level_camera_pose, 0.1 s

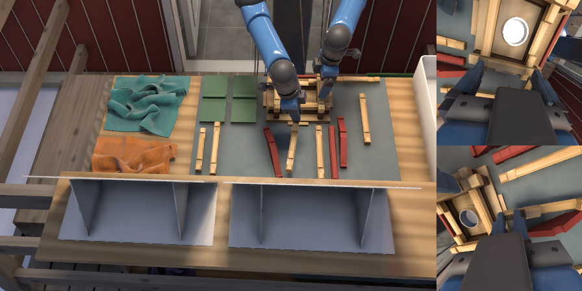R 168 1252 976, 25 97 6, -21 12 -97, 19. L 260 1235 1091, -12 99 9, -3 -9 100, 94. Base. Camera 1366, -6 82 57, 100 7 0
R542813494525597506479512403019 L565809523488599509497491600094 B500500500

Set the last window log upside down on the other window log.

R546800493528594519464529411000 L563806521473595518486477596054
